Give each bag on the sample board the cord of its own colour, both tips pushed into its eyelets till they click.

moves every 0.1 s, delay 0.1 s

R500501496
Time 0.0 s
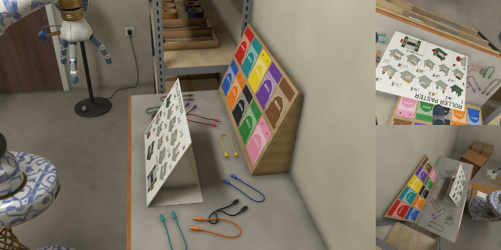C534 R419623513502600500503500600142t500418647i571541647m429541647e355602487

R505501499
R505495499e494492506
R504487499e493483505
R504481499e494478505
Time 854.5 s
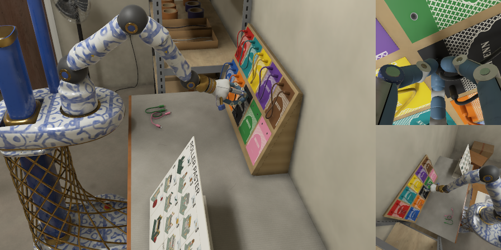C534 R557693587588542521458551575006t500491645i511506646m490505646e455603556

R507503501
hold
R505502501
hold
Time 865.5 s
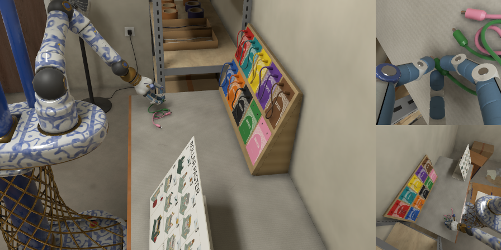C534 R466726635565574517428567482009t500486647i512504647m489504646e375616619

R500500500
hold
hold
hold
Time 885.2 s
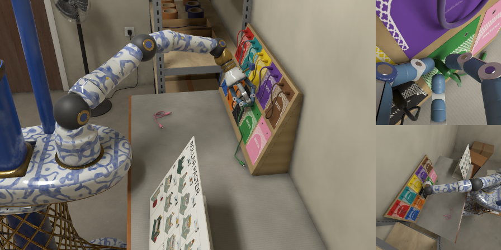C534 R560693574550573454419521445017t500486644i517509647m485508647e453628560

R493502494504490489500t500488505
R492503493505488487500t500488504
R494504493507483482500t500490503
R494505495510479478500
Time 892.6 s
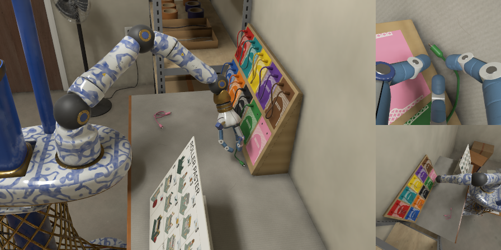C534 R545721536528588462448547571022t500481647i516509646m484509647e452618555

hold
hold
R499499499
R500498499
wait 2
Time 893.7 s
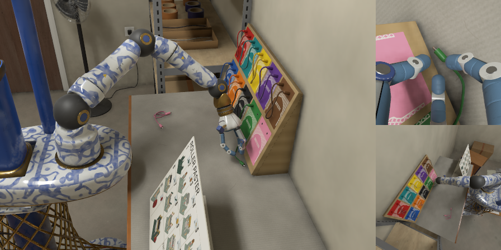C534 R547725534533584456450554567022t500481647i516509646m484509647e452625559

R503518494494499495500
R501513496
R500507497
Rm496501501
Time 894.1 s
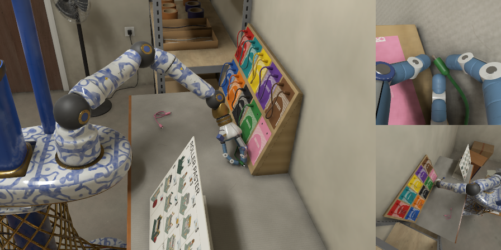C534 R550732532539577449453564561020t500481647i516509646m487509646e451637564

Rm495501501
Ri501502501m494501501
R500500499m493502502
R498496501m492502502
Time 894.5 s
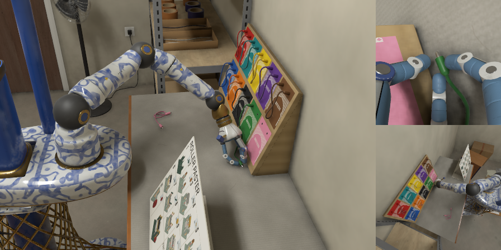C534 R550733531539577449453564561019t500481647i516508646m488509645e451637564

R496489504
R494478508m493501502
R491471510500500500500m497500501
R491475509505500504500i500499500m502499500
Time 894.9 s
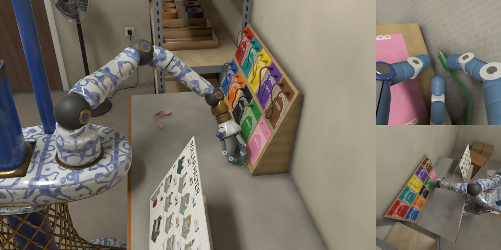C534 R549728533539577449453564561025t500481647i517510647m481510647e449633565

R494484508510501508500m504499499
R497491504508501506500
hold
hold
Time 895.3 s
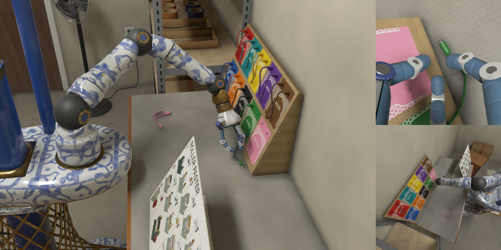C534 R546720537533584457449554567023t500481647i517509647m483510647e450622559

R498500500
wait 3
R498500499
hold
hold
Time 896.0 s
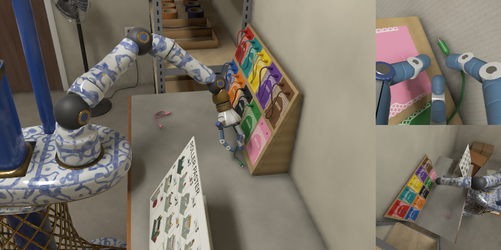C534 R546721537532585457449553567022t500481647i517509647m483509647e450622559

R501511495496503498500
R503522489493506495500
R504524489493506495500
R503522490494505495500
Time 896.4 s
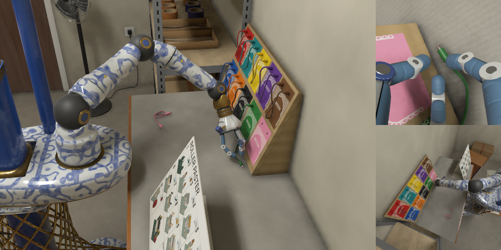C534 R548727534533580450455560567022t500481647i517509647m483509647e451629562

R501517491
R500512495
R499506497499500499500
Ri500502500m497501501e518526491
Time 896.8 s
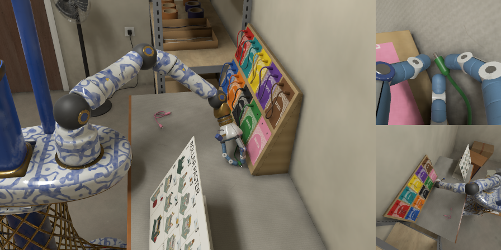C534 R549733531534577446460564566019t500481647i516507646m486508645e453638564

Ri501503501m496502502
hold
Ri501504501m495503502
R499502498i501505502m494503503
R498503498m494504503
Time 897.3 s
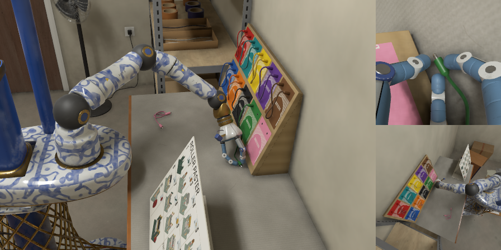C534 R549733531534577445460564565019t500481647i516507646m486508645e452639564

Ri501506502m493504503
R499503498i502507502m493505503
Ri503507502m493506503
Ri503508502
R499503498t500504500i499503502m499502503
Rt500506500i486494496m513494497
hold
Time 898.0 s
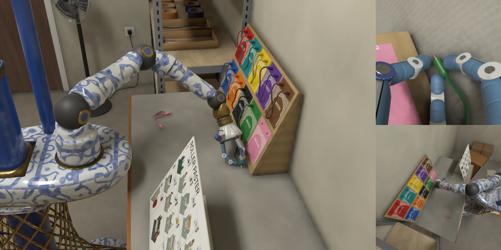C534 R548733531534576445460564565018t500481647i515507646m485507645e452639564

Ri490497497m511497497
Ri492501498m509502498
Ri492502498m509502498
Rt500502499i493502498m509501498
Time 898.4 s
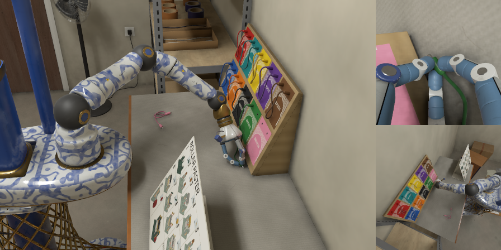C534 R549734531534576445460564565007t500486647i510502646m489502646e452640564

hold
hold
hold
hold
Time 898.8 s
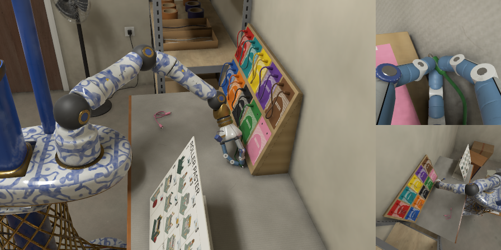C534 R549734531534576445460565565007t500487646i511503646m490502647e452640564

R497499498500499500500
R496497497500497500500
R494497496500496500500t500499500
R492498496500496500500m510498497
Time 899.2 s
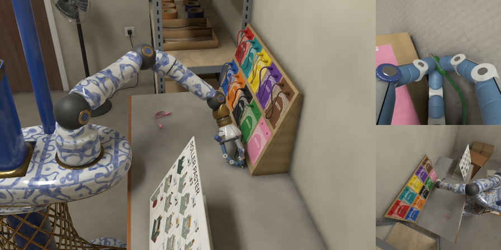C534 R548733531535576446459564564007t500488646i511504647m489502647e452638565

R493499497500497500500i491499496m511496496
R495501498500498500500m512495495
R497501499m512496495
Rm512497496
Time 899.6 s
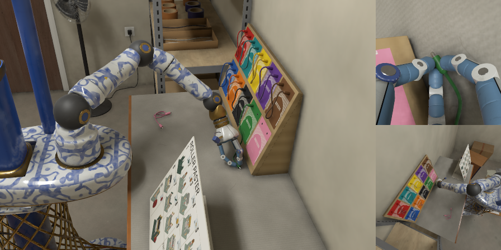C534 R546733529537577448455564562008t500486646i512504647m490501648e450636565

hold
hold
Rt500494501i508505500m491505500
Ri509506499
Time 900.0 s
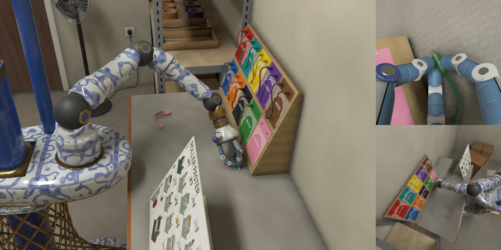C534 R546733529537577448455564562008t500486646i513504647m491500648e450636565

Rt500496500i509506499m491506500
Ri510506500m492505500
Ri507505502
Ri504503504m494504502
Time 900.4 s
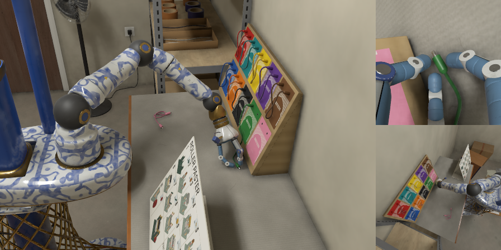C534 R546733529537577448455564562023t500481647i520508645m483505647e450636565

Ri494499502m497503503
Ri489497501m500502503
Ri489498501m504500502
Ri489498500m506500502
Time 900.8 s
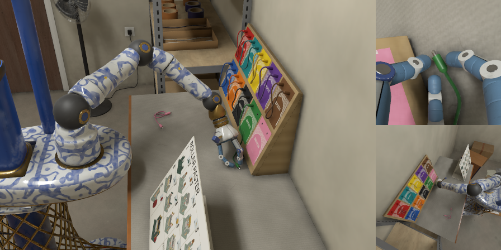C534 R546733529537577448455564562023t500481646i517507647m480505649e450635565

Ri499499500m506502501
Ri507501500
Ri511502499m502506499
Ri507502500m497509499
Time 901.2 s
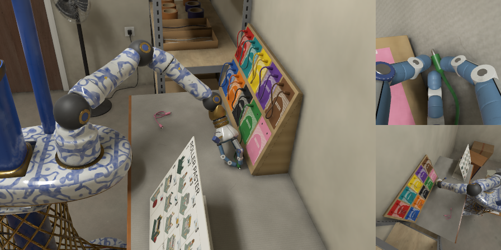C534 R546733529537577448455564562015t500481646i512505647m486502649e450635565

Ri502501500m494510499
Rm493509499
R498500499500501500500m495505500
R499498499499505499500m500500501
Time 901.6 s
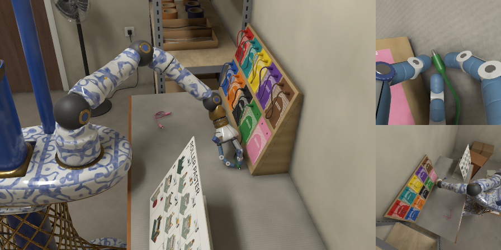C534 R546733529537577448456564562020t500481646i517506647m485507646e450636565

R500496499498510499500i501500500m502498502
R501497498498514499500t500498500i502500500m502497501
R501500496498516499500t500499500i500501500m499501500
R500503497499511499500t500501500i499502500
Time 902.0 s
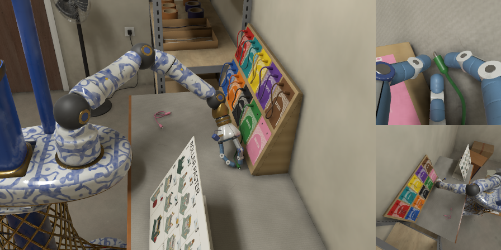C534 R546732529530575441465566567021t500481646i518506647m484507648e452639565

R499504498499505499500t500501500i498502500m499503499
R498503497i499502500
R498504497500501500500i499502500
Ri500503500
